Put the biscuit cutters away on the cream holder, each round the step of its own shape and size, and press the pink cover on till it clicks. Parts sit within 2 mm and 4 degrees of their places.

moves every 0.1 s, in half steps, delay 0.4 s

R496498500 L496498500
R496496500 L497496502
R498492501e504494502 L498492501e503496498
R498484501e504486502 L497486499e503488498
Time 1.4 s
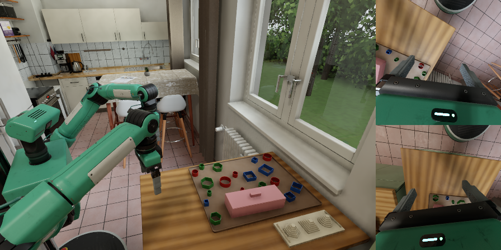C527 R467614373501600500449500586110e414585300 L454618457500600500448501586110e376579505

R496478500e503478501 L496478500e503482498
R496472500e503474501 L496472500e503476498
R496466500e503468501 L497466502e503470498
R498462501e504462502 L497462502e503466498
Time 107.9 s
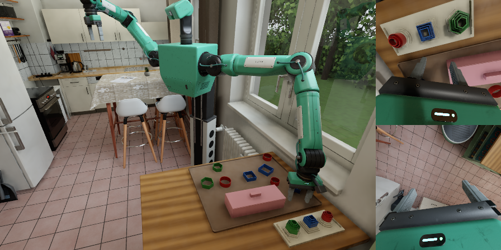C527 R362514571500600500575500434110e390485657 L613666396500600499401500515056e616540455

L523498547500464500500
L523500547500464500500
L525502546500466500500
L525504546500466500500
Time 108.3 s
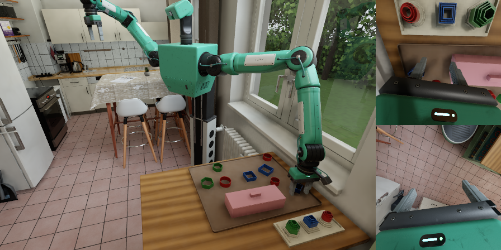C527 R362514571500600500575500433110e390485657 L619666406500600500401500487056e616534457

L525504546500466500500
L525506546500466500500
L525510546500464500500
L522516545500464500500
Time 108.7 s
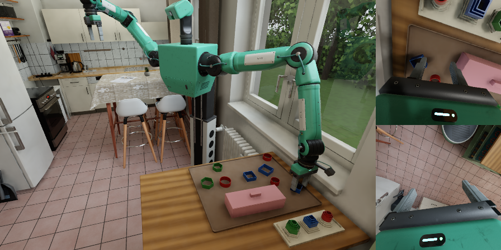C527 R362514571500600500575500434110e390485657 L624667415500600500408500461056e616530458

L519522540500466500500
L518526534500468500500
L514534524500480500500
L508540516500492500500
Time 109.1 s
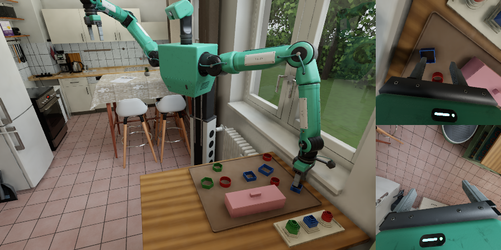C527 R362514571500600500575500434110e390485657 L630669425500600500422500437056e617528459

L502526508
hold
hold
hold
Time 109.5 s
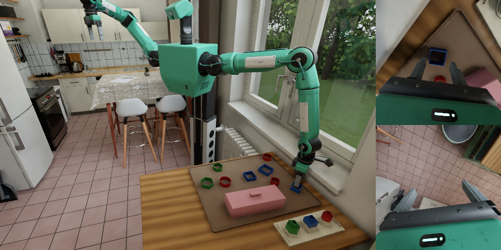C527 R362514571500600500575500434110e390485657 L633676431500600500436500423056e618533459

hold
L501512502
L501526502
L499528503
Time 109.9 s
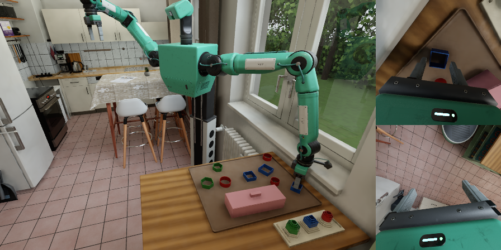C527 R362514571500600500575500434110e390485656 L633679431500600500436500423056e618536458

L499520503
L501510502
L501504502
hold
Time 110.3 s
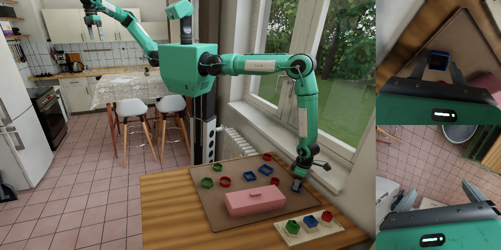C527 R362514571500600500575500434110e390485657 L633682431500600500436500423056e618539458

hold
L499498503500500500481
hold
hold
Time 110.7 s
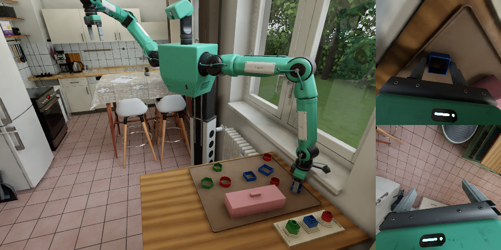C527 R362514571500600500575500434110e390485657 L633685431500600500436500423056e618542457

hold
L500492500
L500466496
L499436491500504500500
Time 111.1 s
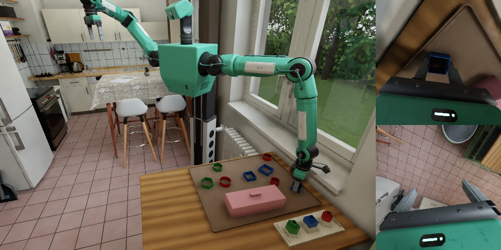C527 R362514571500600500575500434110e390485657 L633685431500600500436500423043e618542457

L492422475500516500500
L486422453500526500500
L483436433500530500500
L480454416501532502500
L478476408501532502500
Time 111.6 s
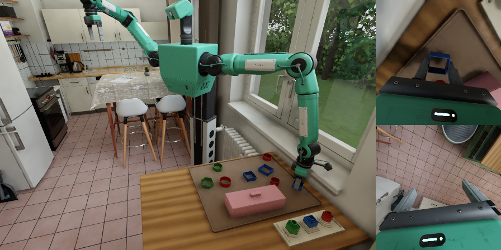C527 R363514571500600500575500434110e390485657 L633678430500600500435500424043e618536458

L477490407500532500500
L477496404497532499500
L477498404498530501500
L477500407498530501500
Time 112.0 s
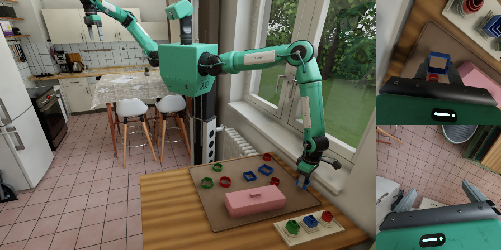C527 R362514571500600500575500433110e390485656 L629664416500600500420500440043e616528458

L477504416499528498500
L483514440499518498500
L489524467
L497516488
